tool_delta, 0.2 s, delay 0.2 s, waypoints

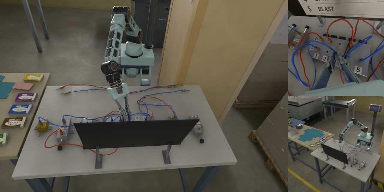R -17 800 689, 38 81 -45, -80 5 -60, 11. Base. Camera 1809, 6 68 73, 100 -9 0

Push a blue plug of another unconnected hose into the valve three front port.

R500500500500500499513 B500500500
